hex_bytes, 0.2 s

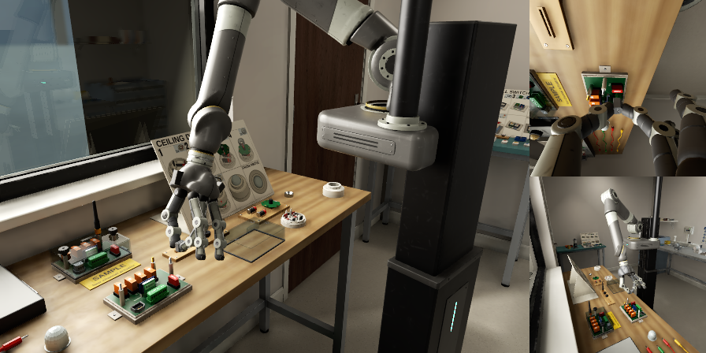R -187 432 809, -22 90 -37, 80 -5 -60, 7, tips 0 -17 175, 30 94 176, 0 14 178, -30 95 176. Base. Camera 550, 0 32 95, 100 -1 0

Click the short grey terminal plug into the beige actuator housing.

5C08409967EE7FF7DFFFF800800800800800800800800800800800800800800800
